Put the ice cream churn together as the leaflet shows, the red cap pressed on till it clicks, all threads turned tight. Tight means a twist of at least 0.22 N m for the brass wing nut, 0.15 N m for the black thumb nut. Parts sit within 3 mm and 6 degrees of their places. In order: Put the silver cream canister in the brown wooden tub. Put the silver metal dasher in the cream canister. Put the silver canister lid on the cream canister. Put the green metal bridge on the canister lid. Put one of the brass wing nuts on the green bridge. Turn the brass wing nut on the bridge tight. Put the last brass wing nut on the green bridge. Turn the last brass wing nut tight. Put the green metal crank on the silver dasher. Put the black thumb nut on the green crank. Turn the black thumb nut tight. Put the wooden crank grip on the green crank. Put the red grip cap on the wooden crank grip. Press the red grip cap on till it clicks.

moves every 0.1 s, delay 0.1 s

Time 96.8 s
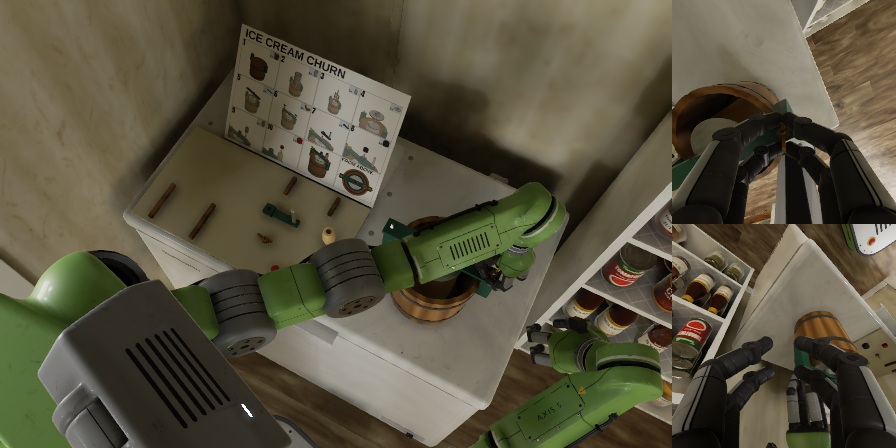C565 R591774326491589545402500479022t518481647i518519647m482519647r482481647e536749261 L573785360500600500546500411000t519504645i518491646m482494646r482507646e500724333

L497493500500504500500t500501500i500499500m500499500
L497488500500481499500t500501499i500498499m500498499r500501499
L497485500500460499500t500501499i500498499m500498499r500501499
L497487499500446500500t500505499i500494500m500495499r500505500
L497491499500440500500t500508500m500493500r500506500
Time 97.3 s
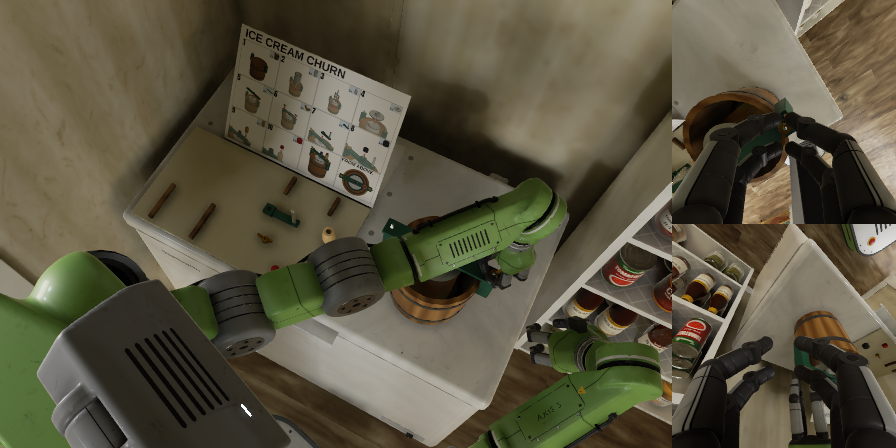C565 R591774326491589544402500479022t518481647i518519647m482519647r482481647e536749261 L573781361500600500551500414002t519507646i518489646m482492646r482510646e500723333

L497496499500439500500t500507501m500494501
L498499500500439500500r500503500
L498499500500439500500
L498498500500439500500m500499500
L497499499500439500500
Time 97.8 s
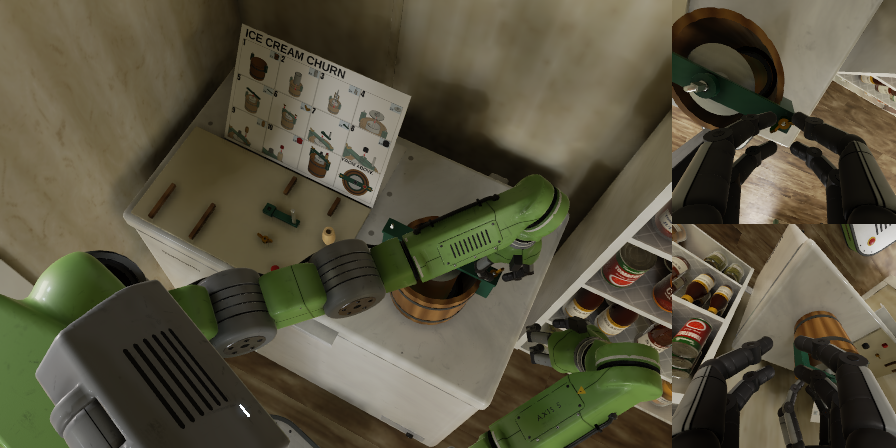C565 R591774326491589544402500479022t518481647i518519647m482519647r482481647e536749261 L573779360500600500600500508015t519516646i518484647m482485647r482515646e500726333

L497499499500439500500
L497499499500440500500
L498499500500439500500
L497501500500439500500
L498502500500439500500
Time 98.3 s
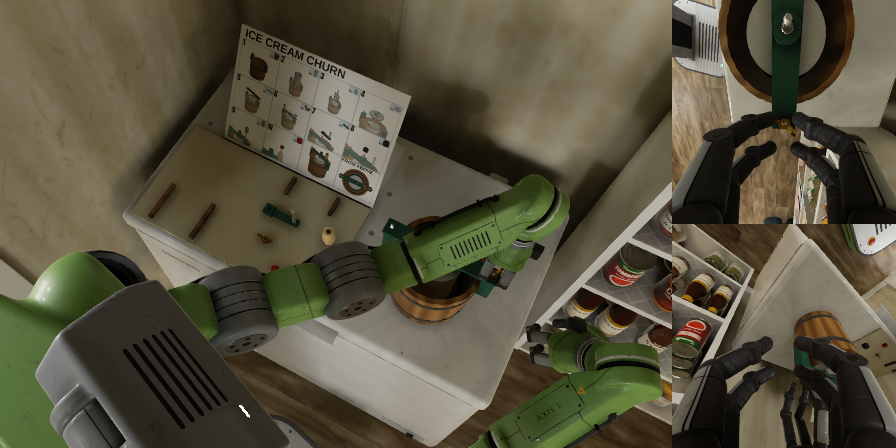C565 R591774326491589545402500479022t518481647i518519647m482519647r482481647e536749261 L573779360500600500525500597016t519516646i518484647m482484646r482516646e501728333

L497504499500443500500
L497502499500464500500
L497501499500487500500
L498499500
hold
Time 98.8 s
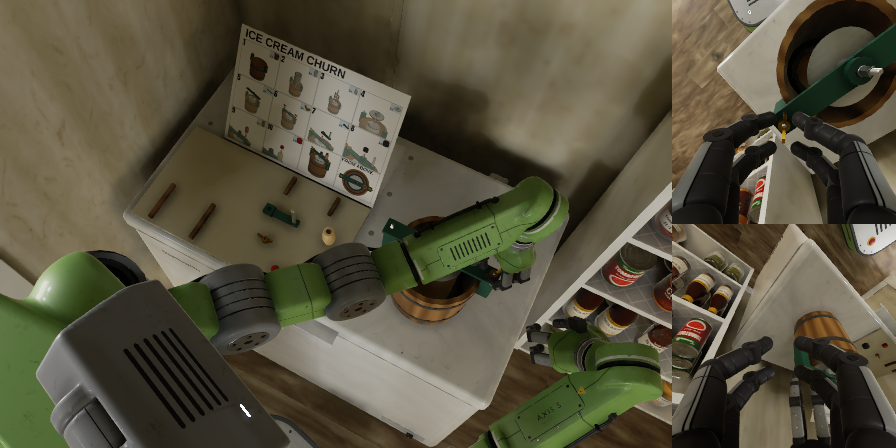C565 R591774326491589545402500479022t518481647i518519647m482519647r482481647e536749261 L573781360500600500461500592016t519516646i518484647m482484646r482516646e501729333

L497500500t500498500i500503500m500502500r500498500
L497507500t500495500i500505500m500505500r500496500
L497512500500503499500i500505500
L497509499500521499500t500495500i500505500m500505500r500496500
L498503499500542500500t500495500i500505500m500505500r500496500
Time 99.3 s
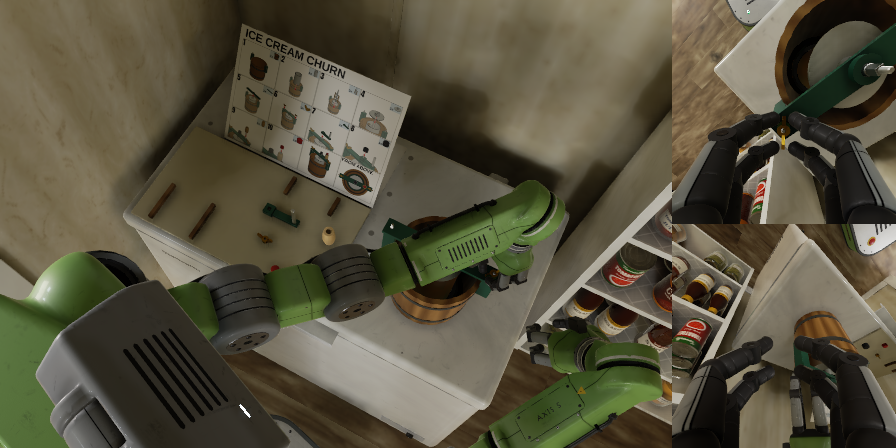C565 R591774326491589545402500479022t518481647i518519647m482519647r482481647e536749261 L573784360500600500466500594007t519511646i518488647m482488647r482512646e501730333

L498500500500552500500i500501500m500505500r500496500
L497499500500554500500t500495500m500505500r500501500
L497499500500554499500t500495498i500510496m500507497r500492497
L498499499500554499500t500484491i500528485m500524486r500474486
L497499500500554500500t499474482i500543470m500537472r500459471
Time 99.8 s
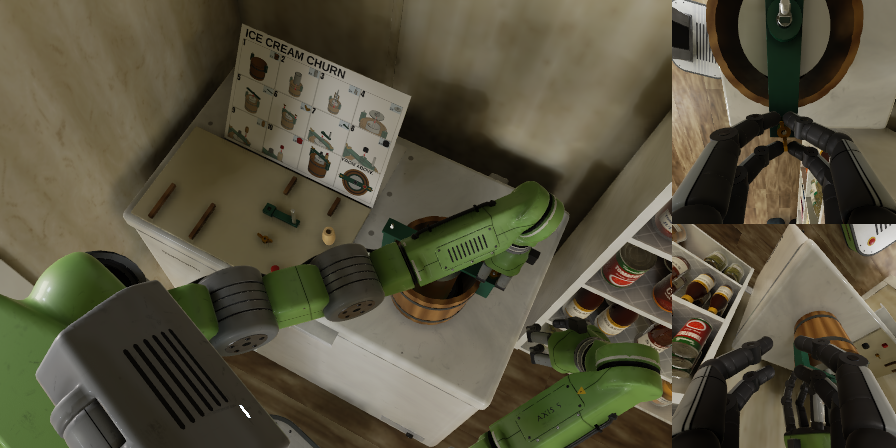C565 R591774326491589545402500479022t518481647i518519647m482519647r482481647e536749261 L573785360500600500556500583000t519505646i518489647m482494646r482511647e500730333

L497499500500554500500t499471479i500545465m500540467r500457467
L498498500500554500500i500543466
L497498499500554499500r500459469
L497498499500554499500t500472480
L497498499500554499500
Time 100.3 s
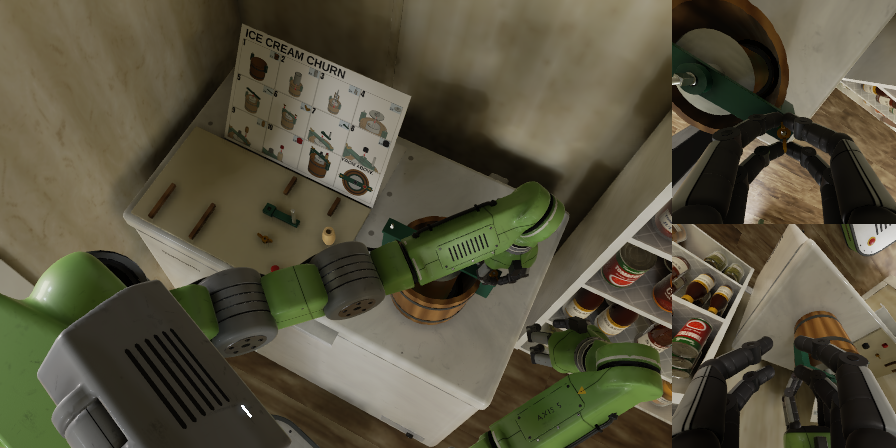C565 R591774326491589545402500479022t518481647i518519647m482519647r482481647e536749261 L573785361500600500600500498000t519504645i518492646m482495645r482508645e500728333

L497498499500554499500
L497498500500554500500
L497498500500554500500
L497498500500552499500t500478486i500535477m500531478r500467478
L497498500500542499500t500492496i500513494m500512494r500487494
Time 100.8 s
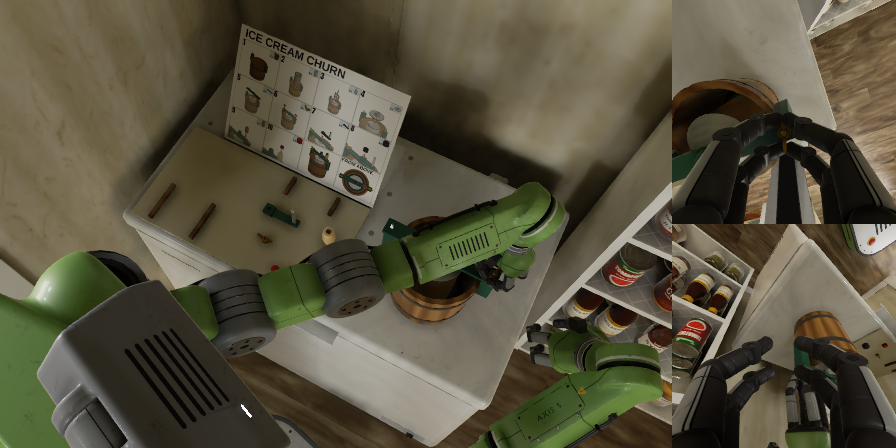C565 R591774326491589545402500479022t518481647i518519647m482519647r482481647e536749261 L573785360500600500553500415000t519504645i518491646m482495645r482508645e500725333

L497497500500527500500t500501500i500500501m500500501r500501500
L497493500500504500500t500501500i500499500m500499500
L497488499500481500500t500501500i500499500m500498500r500501500
L497485499500460500500t500501499i500498499m500499499r500501499
L497486499500446500500t500505499i500494500m500494499r500505500
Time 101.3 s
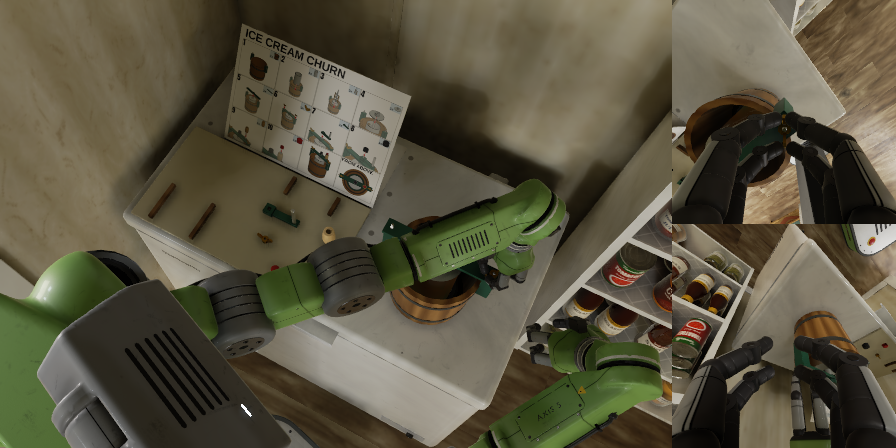C565 R591774326491589544402500479022t518481647i518519647m482519647r482481647e536749261 L573781360500600500551500414002t519508646i518490647m482493646r482511646e500723333

L497492500500440500500t500507500m500493500
L498496500500439500500t500506501m500493501
L498499500500439500500t500504501
L498499499500439500500m500497501
L497499499500440500500
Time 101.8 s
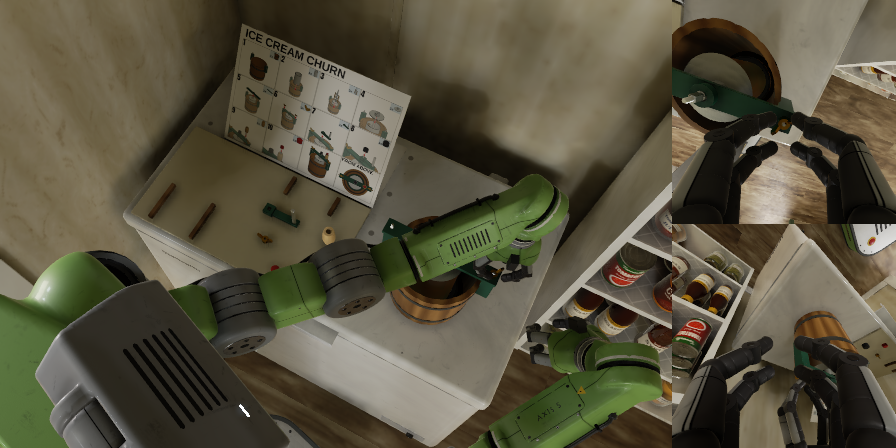C565 R591774326491589544402500479022t518481647i518519647m482519647r482481647e536749261 L573779361500600500600500497015t519515646i518484647m482485646r482515646e500725333

L497499499500439500500
L497499499500439500500
L497499500500439500500
L498499500500439500500
L497500500499439500500
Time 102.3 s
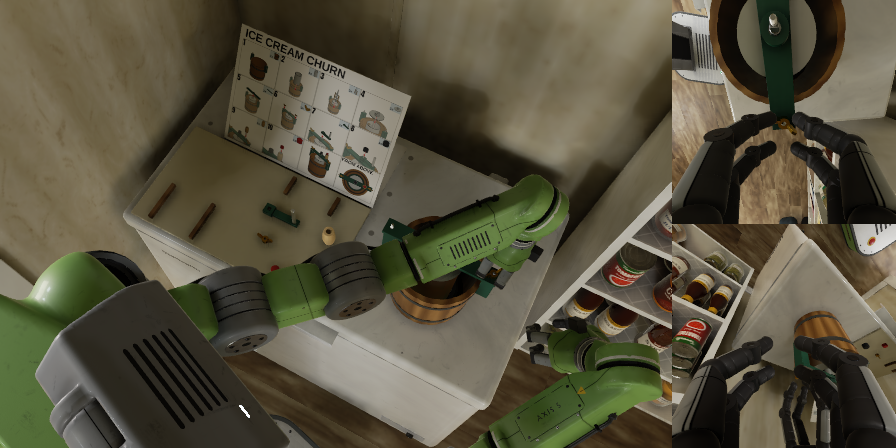C565 R591774326491589545402500479022t518481647i518519647m482519647r482481647e536749261 L573779361500600500546500589016t519516646i518484647m482484647r482516646e501728333

L498502499500439500500
L497506500500444500500
L497511499500467500500
L497514499500490500500t499498500i500503499m500503500r500498500
L498509499t499496500i500506499m500505500r500496500
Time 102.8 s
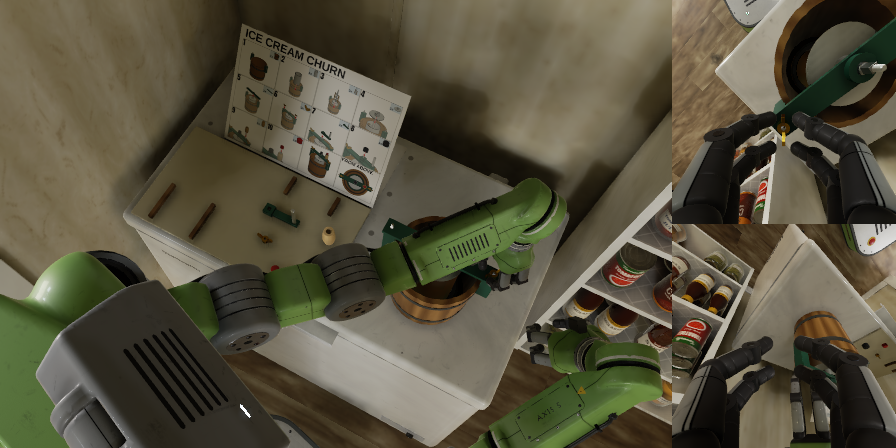C565 R591774326491589545402500479022t518481647i518519647m482519647r482481647e536749261 L573783360500600500463500593016t519516646i518484647m482484647r482516646e501730333

L498503500t500496500i500505500
Lt500496500i500504500m500505500r500496500
Lt500496500i500504500m500505500r500496500
Lt500496500i500505500m500505500r500496500
Lt500496500i500502500m500505500r500496500
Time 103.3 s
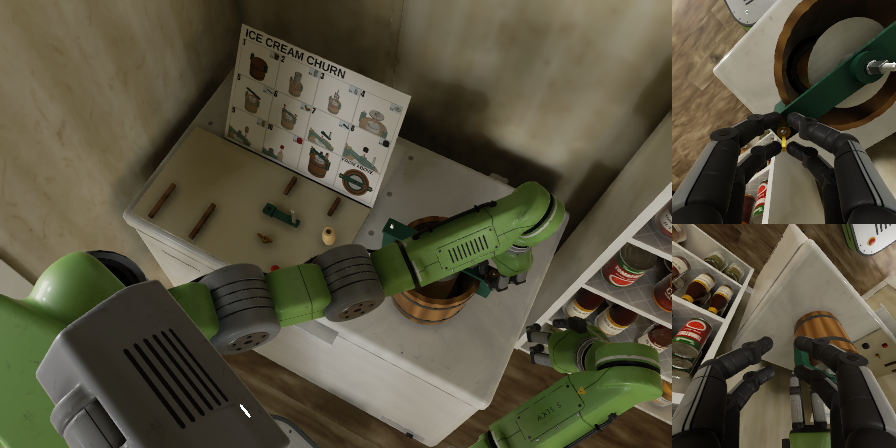C565 R591774326491589545402500479022t518481647i518519647m482519647r482481647e536749261 L573785360500600500464500593004t518510646i518490647m482491647r482510646e501730333

Lt500496500i500499500m500501500r500501500
Lt500495498i500510496m500509496r500491497
Lt500483490i500528484m500527484r500474485
Lt500472481i500542469m500541469r500460471
Lt500470479i500544465m500543465r500458467
L497498500500504499500i500543466
L497498500500523499500r500459468
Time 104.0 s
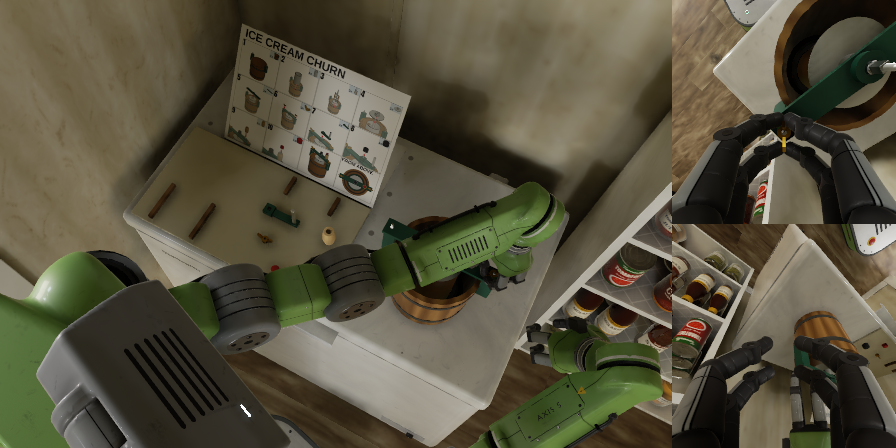C565 R591774326491589545402500479022t518481647i518519647m482519647r482481647e536749261 L573785360500600500464500593000t518506645i518493646m482494646r482507645e501730333

L497498500500544500500
L497498500500554500500t500472480
L497498500500556500500
L497498500501556499500
L497498500501556499500
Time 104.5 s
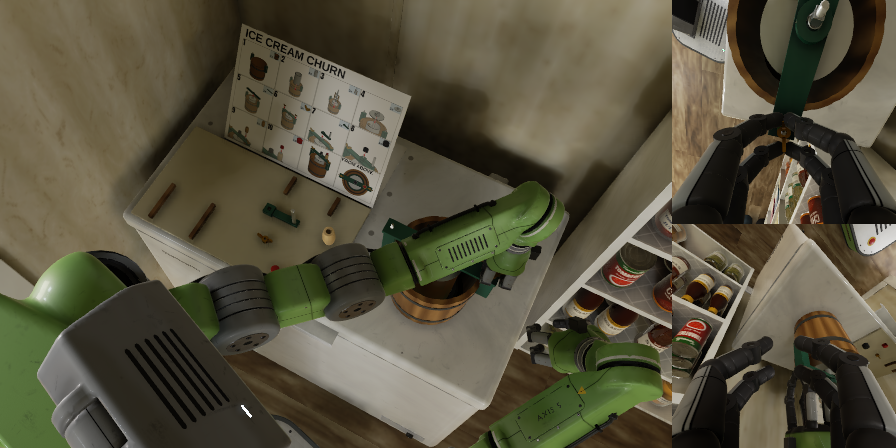C565 R591774326491589545402500479022t518481647i518519647m482519647r482481647e536749261 L573785360500600499546501589000t518505645i518492646m482494646r482507645e500730333

L497498500500556500500
L497498500500556500500
L497498500500556499500
L497498500500556499500
L497498500500556499500
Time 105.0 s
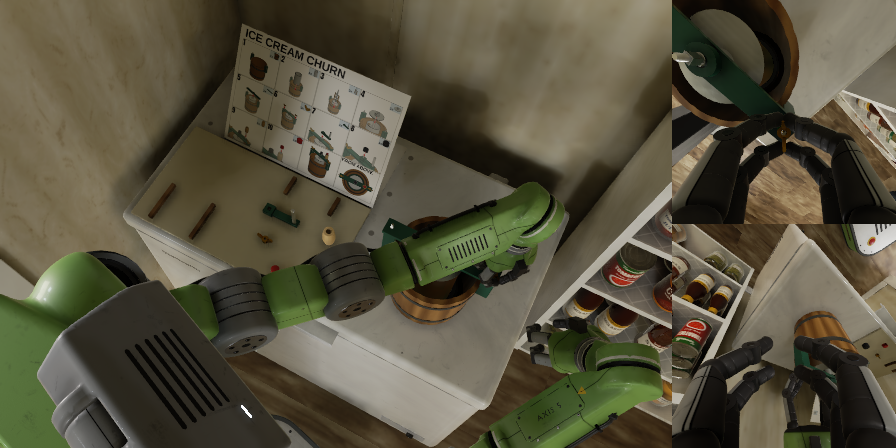C565 R591774326491589545402500479022t518481647i518519647m482519647r482481647e536749261 L573785360500600500599500517000t518505645i518492646m482494646r482507645e500728333

L497498500500556500500
L497498500500556500500
L497498500500557499500
L497498500500557499500
L497498500500553499500
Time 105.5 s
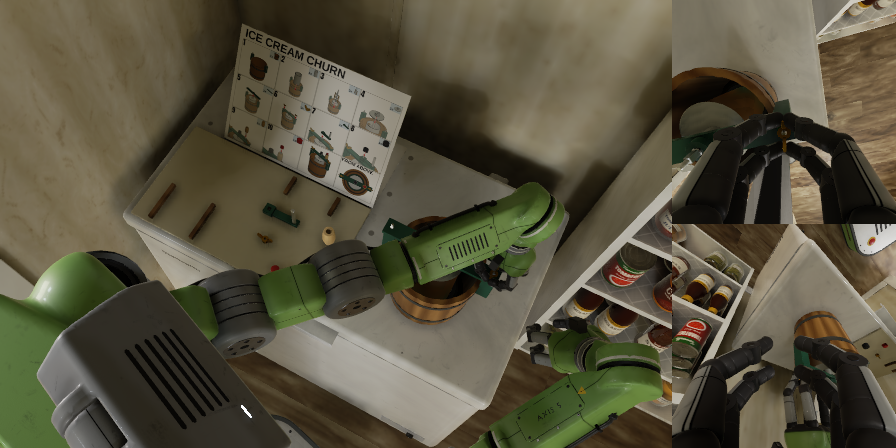C565 R591774326491589545402500479022t518481647i518519647m482519647r482481647e536749261 L573785360500600500565500424000t519505645i518492646m482495646r482508645e500726333

L498498500500534500500t500473481m500539468
hold
hold
L498498499500502499500
hold
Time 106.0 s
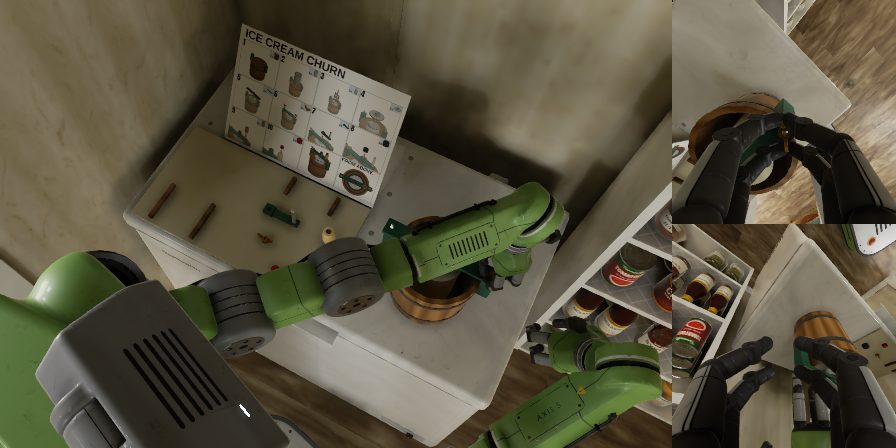C565 R591774326491589545402500479022t518481647i518519647m482519647r482481647e536749261 L573785361500600500522500402000t519505645i518492646m482497645r482510646e500724333

hold
hold
hold
L498498499500516500500
L498498499500528500500
L498498499500522500500t499474482m500537469r500456466
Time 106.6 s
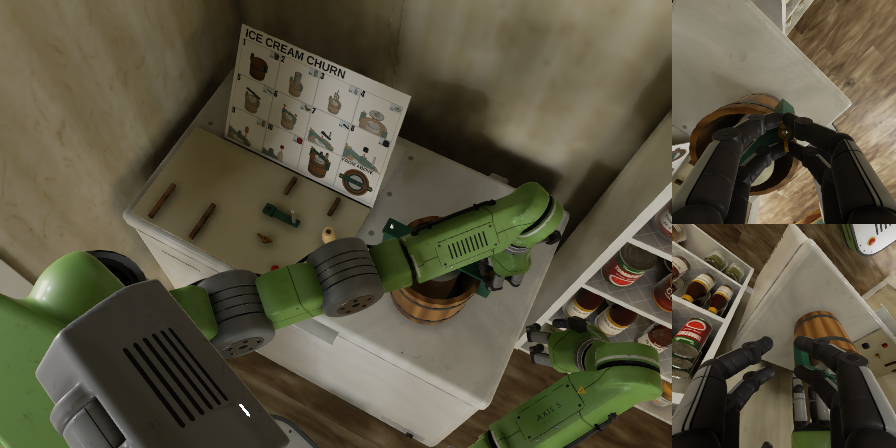C565 R591774326491589544402500479022t518481647i518519647m482519647r482481647e536749261 L573785361500600500515500401000t519504644i518491646m482497645r482510646e500724333

hold
hold
Lt500480488i500536476m500529479r500463477
Lt500493496i500514494m500511494r500486494
Lt500501500i500500501m500499500r500500501
Lt500501500i500499500m500499500r500501500
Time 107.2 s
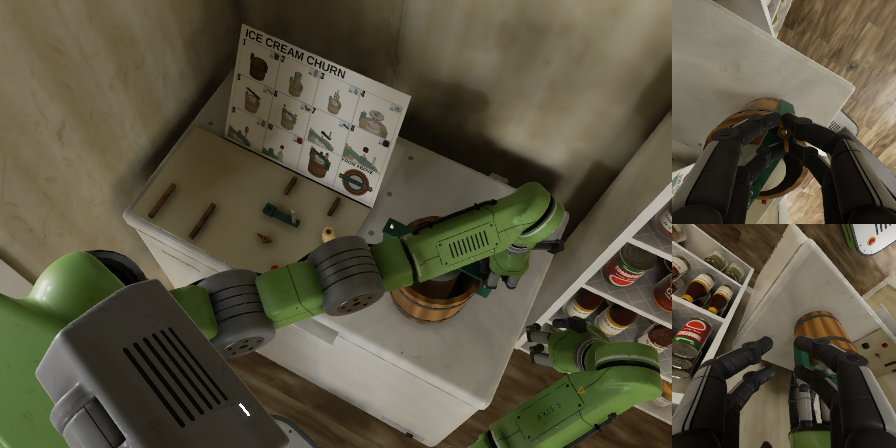C565 R591774326491589544402500479022t518481647i518519647m482519647r482481647e536749261 L573785361500600500497500400000t519504645i518489647m482497645r482512646e500722333

Lt500502500i500499500m500499500r500501500
Lt500502500i500500499m500499499r500501499
L497500500t500506500i500497498m500493499r500505499
Lt500508501i500495499m500488500r500506499
Lt500508501i500495499r500505500
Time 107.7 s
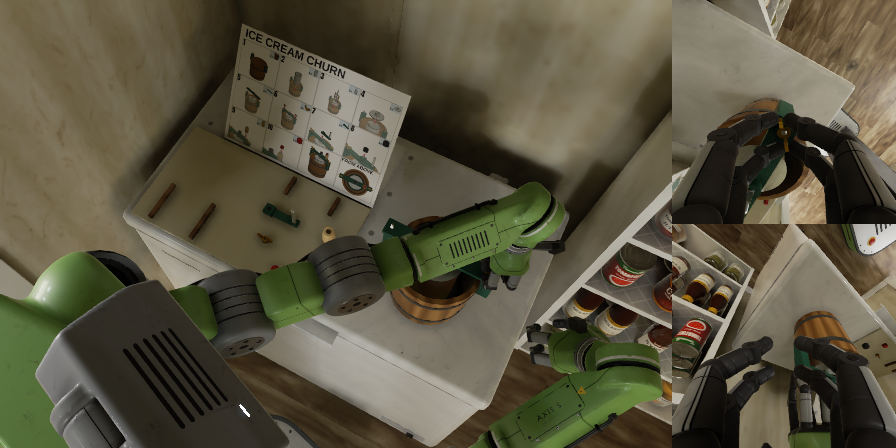C565 R591774326491589544402500479022t518481647i518519647m482519647r482481647e536749261 L573785360500600500496500400005t519508645i518486647m482494645r482514646e500722333

Lt500506501i500498500m500493501r500501500
L497497500t500504501i500499500m500496501
L495486500t500503501
L490475502
L476472507500496500500
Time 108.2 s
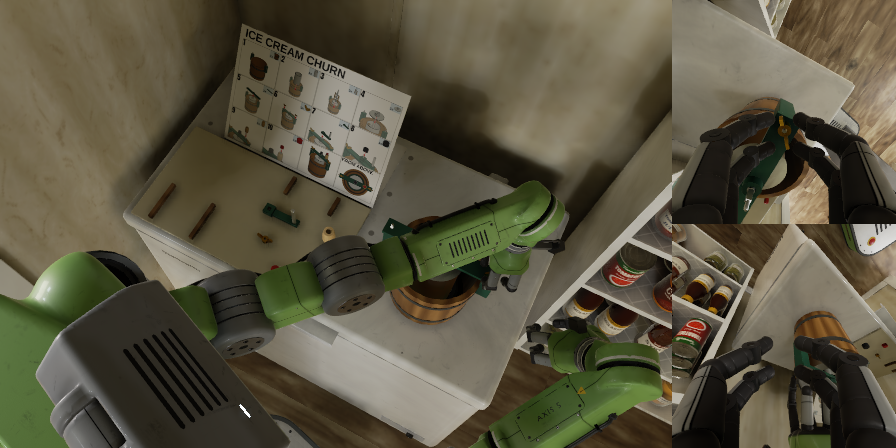C565 R591774326491589545402500479022t518481647i518519647m482519647r482481647e536749261 L573783361500600500495500400019t519517646i518482646m482483646r482518646e500722333

L460474512500490500500
L450481516500483500500
L446488517499477500500
Re502501501 L446495518499472501500e464507503
L446500519499469502500
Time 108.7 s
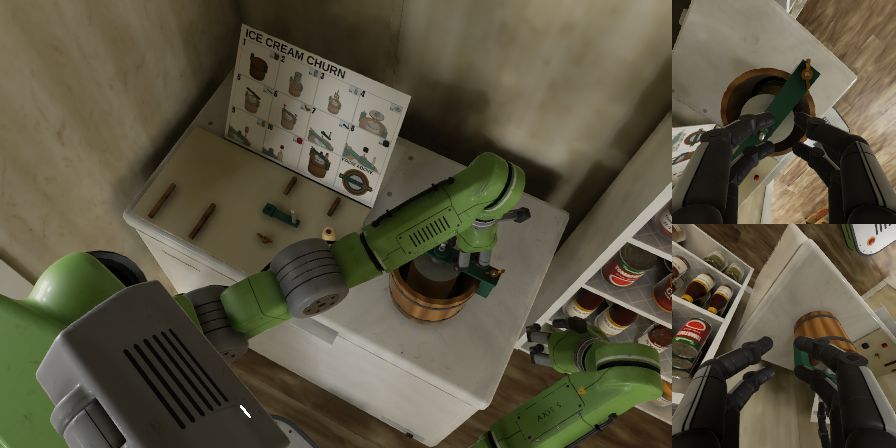C565 R591774326491589545402500479022t518481647i518519647m482519647r482481647e536749261 L553772367502600500518500402020t519518647i518482646m482482646r482518646e484727334

L447505518500466502500
L447509518500463502500
L448511517499462501500
L449514517499461501500
L451517516500461501500
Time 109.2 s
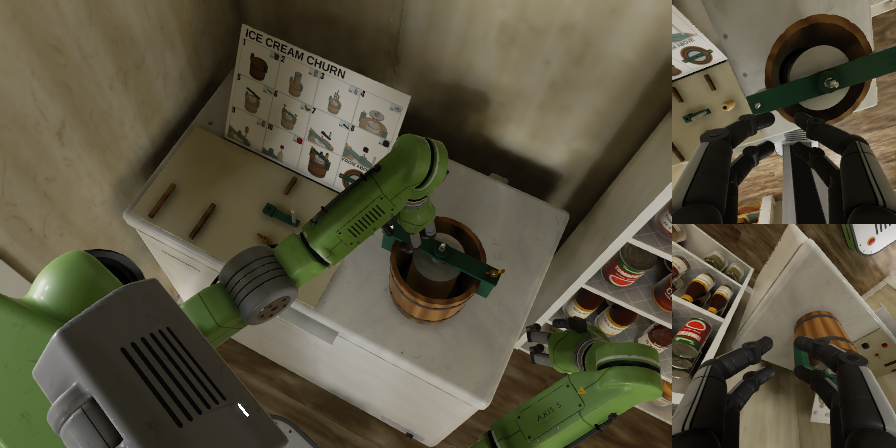C565 R591774326490589545402500479022t518481647i518519647m482519647r482481647e536749261 L526774376501600500572499431020t519518647i518482646m482482646r482518646e465735333

L453519516500461501500
Re501501501 L454522516500461501500e476516497
L456523515499461501500
L457525514499461501500
L457527514500462501500e480520497
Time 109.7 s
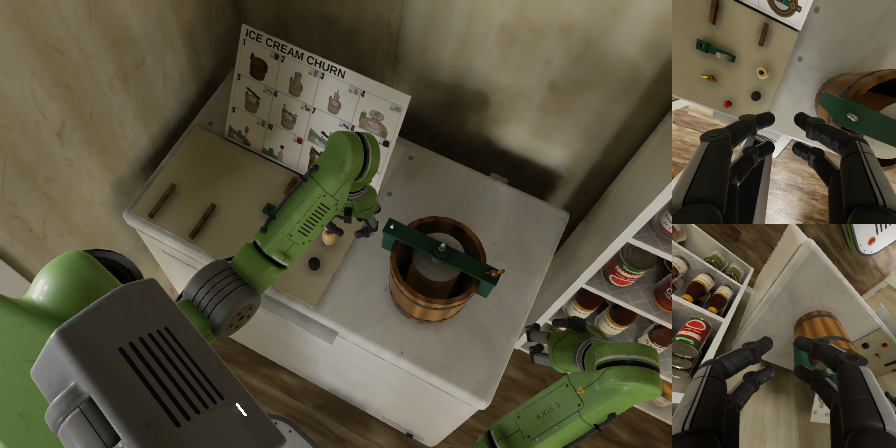C565 R591774326491589545402500479022t518481647i518519647m482519647r482481647e536749262 L502785385501600500600499496020t519518647i518482646m482482646r482518646e450745331

L456529514500462501500e481519494
Re499496500 L457531513500463501500e483522496
L458533513500465501500
L459534513500467501500
L461537512500471500500
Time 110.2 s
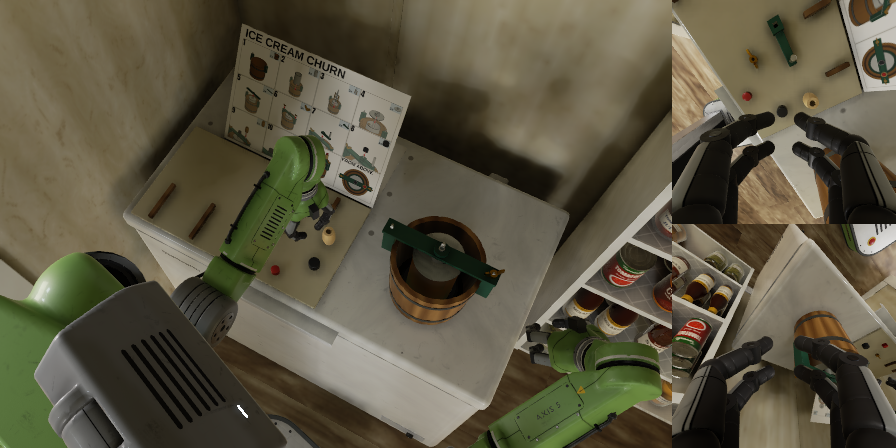C565 R591774326491589544402500479022t518481647i518519647m482519647r482481647e536749261 L479801392501600500580500560020t519518647i518482646m482482646r482518646e440757328

L463538512501474500500
L465540512501481501500
L468539510500487501500
L475535508500493500500
L483528505501498500500
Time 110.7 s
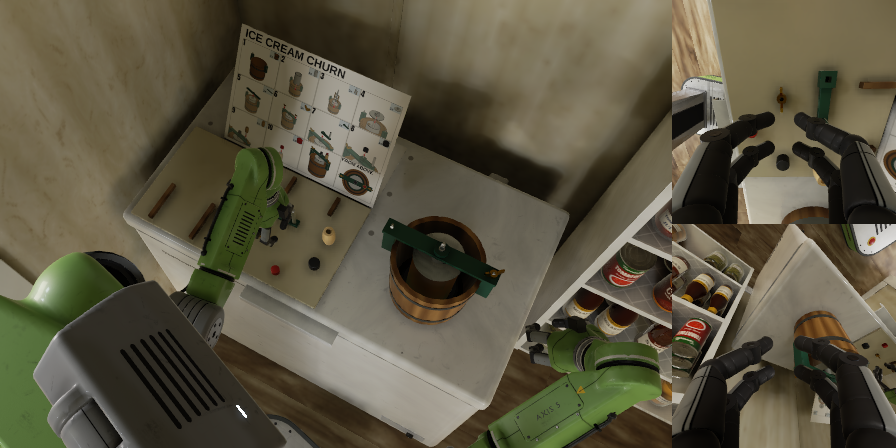C565 R591774326491589544402500479022t518481647i518519647m482519647r482481647e536749261 L460822399500600499548501588020t519518647i518482646m482482646r482518646e434768327

L491515502
hold
L500499499
hold
hold
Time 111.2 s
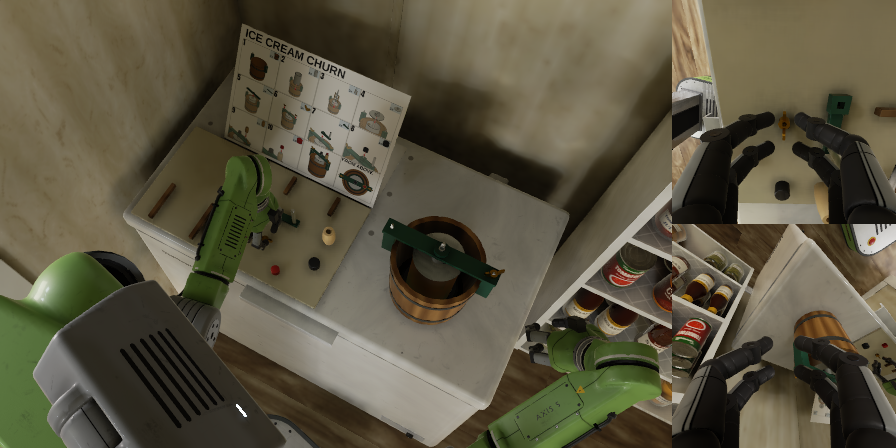C565 R591774326491589544402500479022t518481647i518519647m482519647r482481647e536749261 L455829400500600500546500589020t519518647i518482646m482482646r482518646e433770326

hold
L501500499
L502500499
hold
hold
L499505499
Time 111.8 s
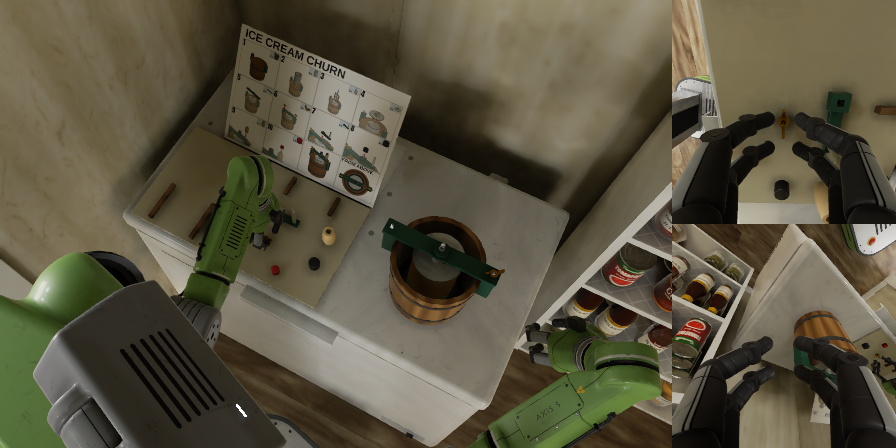C565 R591774326491589544402500479022t518481647i518519647m482519647r482481647e536749261 L456830400500600500547500589020t519518647i518482646m482482646r482518646e433770326

L499512499
L499514499
L499512499
L499508499
hold
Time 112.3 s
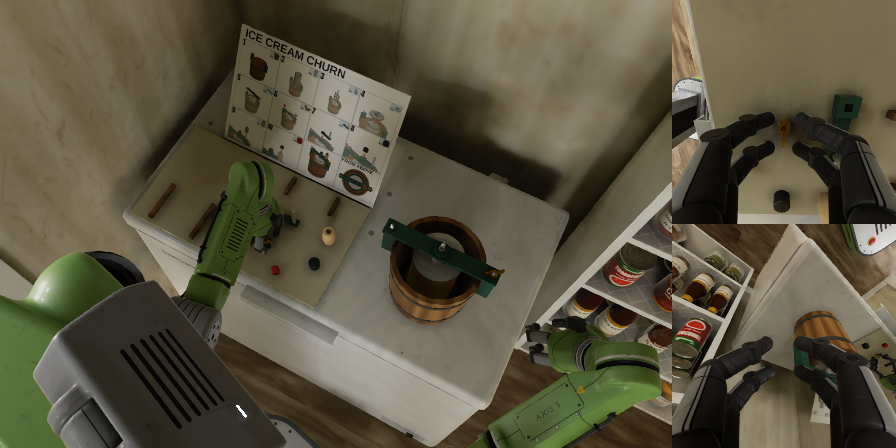C565 R591774326491589544402500479022t518481647i518519647m482519647r482481647e536749261 L456835400500600500547500588020t519518647i518482646m482482646r482518646e433772326

hold
Lt500497500i500502500m500502500r500499500
Lt500495500i500504500m500504500r500496500
hold
Lt500495500i500504500m500504500
Lt500495500i500504500m500504500r500496500
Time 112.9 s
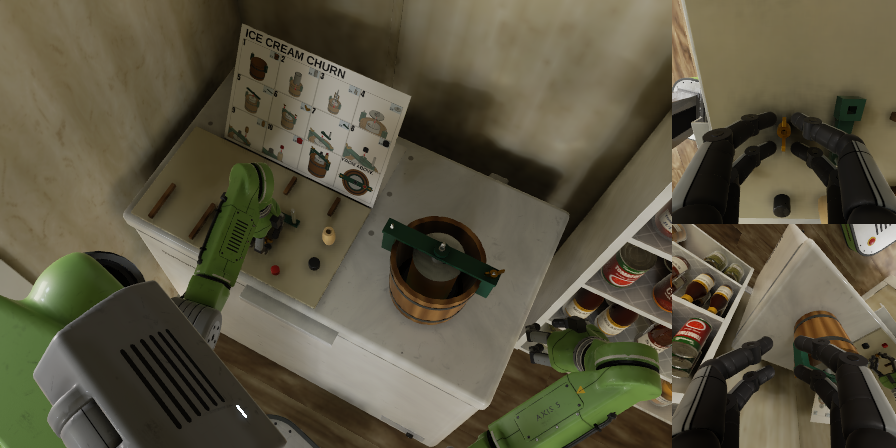C565 R591774326491589544402500479022t518481647i518519647m482519647r482481647e536749261 L456836400500600500547500588012t519513647i518485646m482485646r482515646e433772326

Lt500495500i500504500m500504500
Lt500495500i500504500m500505500r500496500
Lt500495500i500504500m500505500r500496500
Li500504500m500505500
Lt500501500i500499500m500505500r500496501
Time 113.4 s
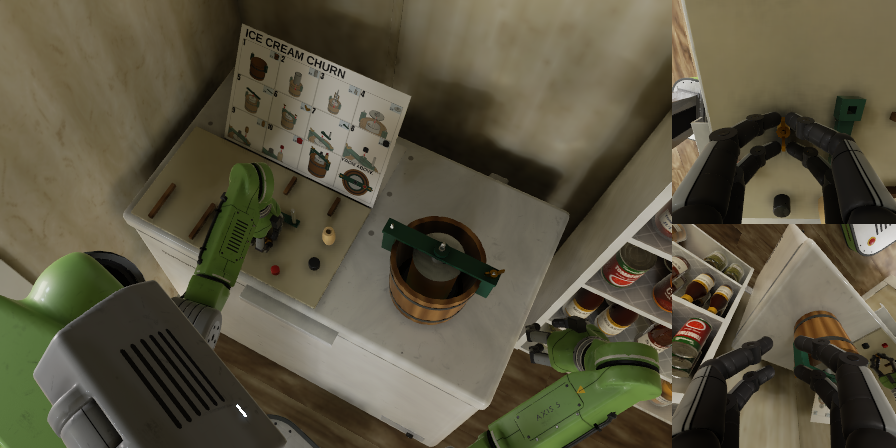C565 R591774326491589544402500479022t518481647i518519647m482519647r482481647e536749261 L456836400500600500547500588002t519507647i518489647m482491647r482510646e433772326

Lt500494497i500508496m500508496r500493497
Lt500481489i500526485m500525485r500475486
Lt500470480i500540472m500538471r500462471
Lt500468478i500543468m500541467r500458467
Lr500459468
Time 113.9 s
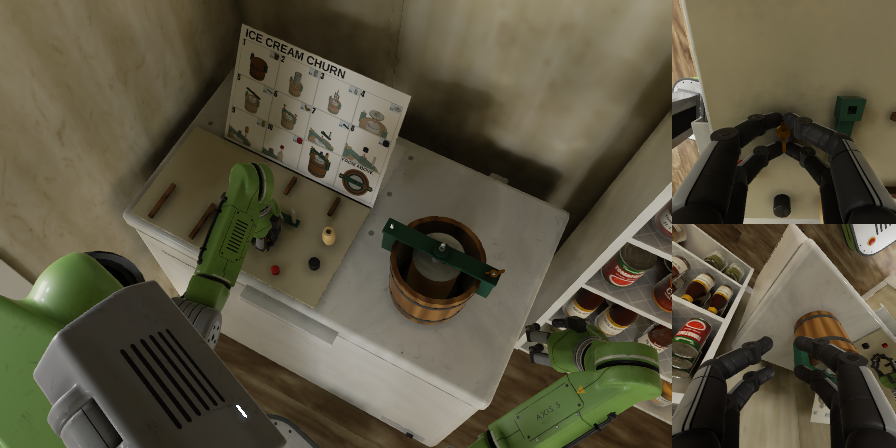C565 R591774326491589544402500479022t518481647i518519647m482519647r482481647e536749261 L456836400500600500547500588000t519505646i518491645m482494646r482508645e433772326

Lr500460469
hold
hold
L502486498500499500500
L506472498500496500500
L514463497500485500500
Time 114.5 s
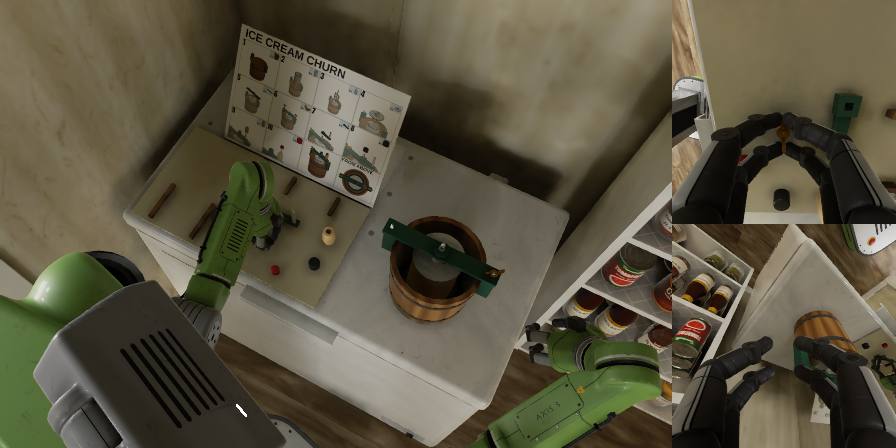C565 R591774326491589544402500479022t518481647i518519647m482519647r482481647e536749261 L457830400500600500544500590000t519504646i518492645m482494645r482507645e433771326

L521462494500472500500
L524465494500464500500
L523471494499461500500
L521475495499461500500
L520476496499461500500
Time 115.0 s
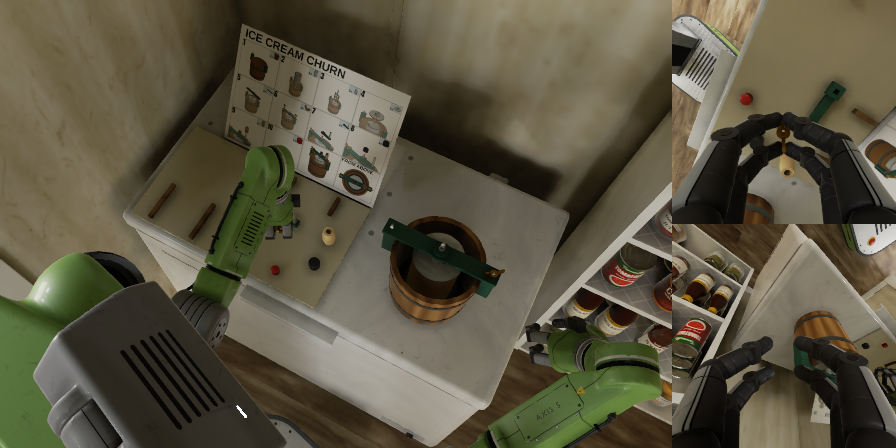C565 R591774326491589544402500479022t518481647i518519647m482519647r482481647e536749261 L468814397500600500490500600000t519504646i518492645m482494645r482507645e436768328

L519478495500461500500
L518480495500461500500
L518481495499461500500e509491508
L518482495499460500500
L518482496500460500500
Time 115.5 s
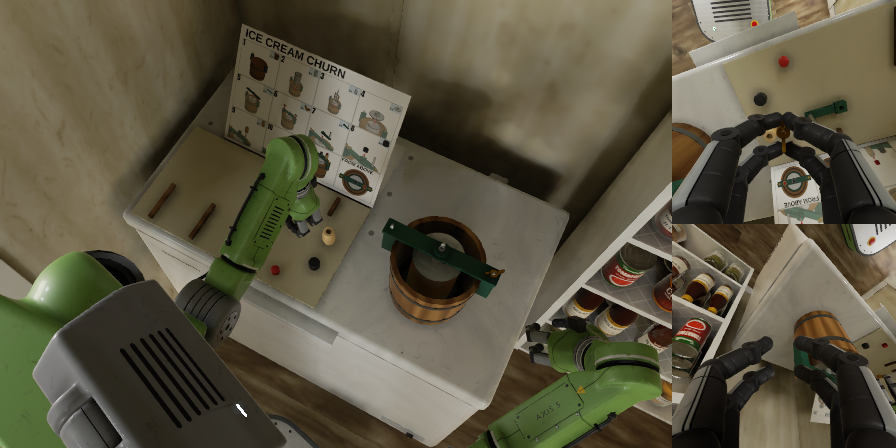C565 R591774326491589544402500479022t518481647i518519647m482519647r482481647e536748261 L478803395500600500426500568000t519504646i518492645m482494645r482507645e441765331

L518483495500461500500
L519483495500461499500
L519483495500461499500
L519483495500461500500
L519483495500461500500
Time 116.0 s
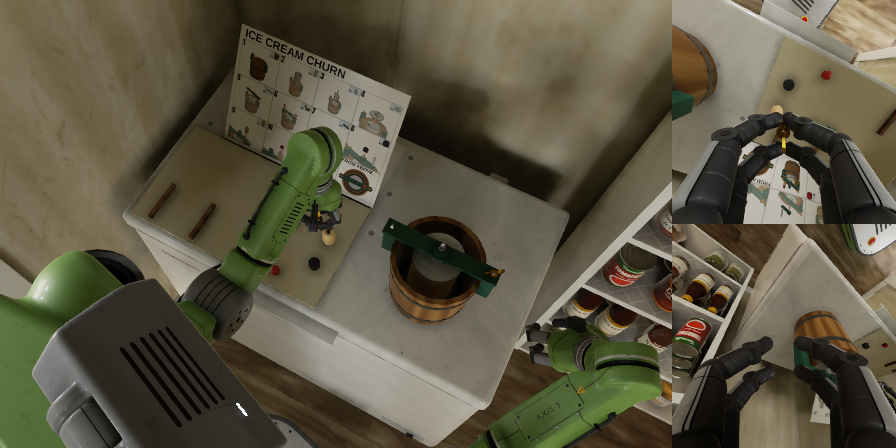C565 R591774326491589544402500479022t518481647i518519647m482519647r482481647e536748261 L490794393500600500400500494000t519504646i518492645m482494645r482507645e448759334

L520484494500461499500
L522484494500461499500
L523484494499460500500
L524483494499460500500
L526483493500460500500
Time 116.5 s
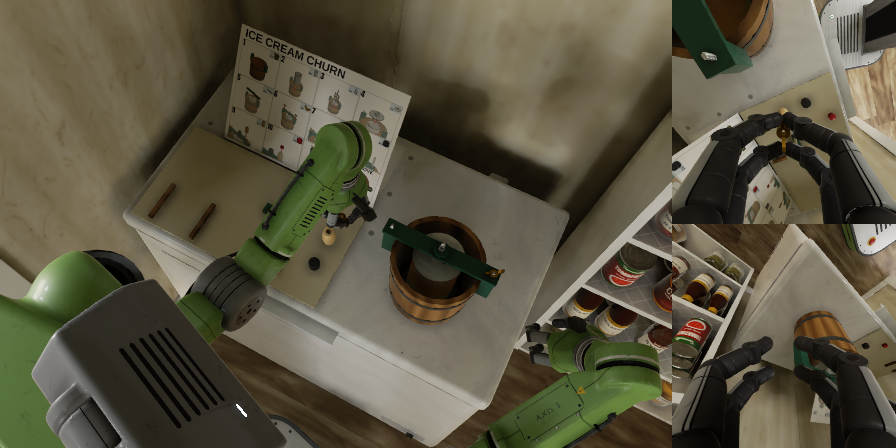C565 R591774326491589544402500479022t518481647i518519647m482519647r482481647e536748261 L502785390500600499430499429000t519504646i518492645m482494645r482507645e455750337

L529484493501461499500
L534484491501462499500
L538486490500466500500
L536494491500478500500
L529502493500491499500
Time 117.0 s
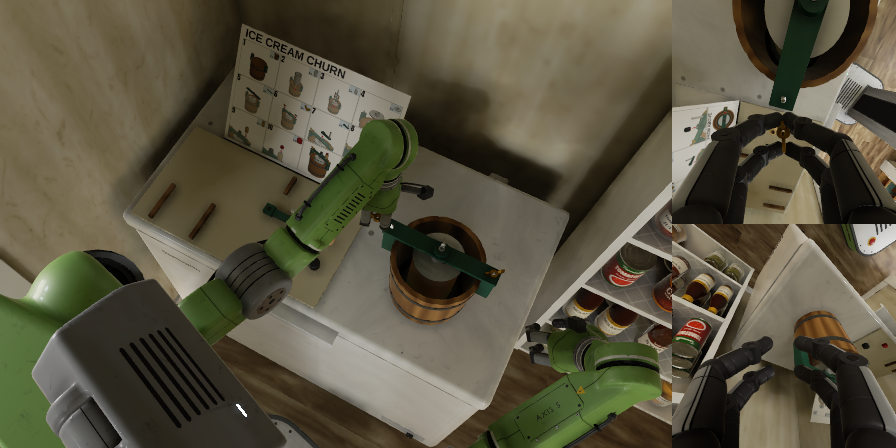C565 R591774326491589544402500479022t518481647i518519647m482519647r482481647e536748261 L519779386499600500481500402000t519504646i518492645m482494645r482507645e464744339

L515503496
L503501498
hold
hold
Le497481498
